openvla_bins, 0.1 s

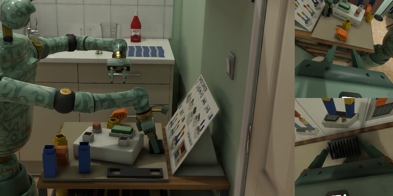R 33 184 1693, 32 88 34, 5 35 -94, 110. L -141 -82 2001, 0 86 -51, -100 -2 -2, 48. Base. Camera 794, 2 -94 -35

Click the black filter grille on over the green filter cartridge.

129 130 129 128 128 128 255 128 128 128 128 128 128 110 128 128 128
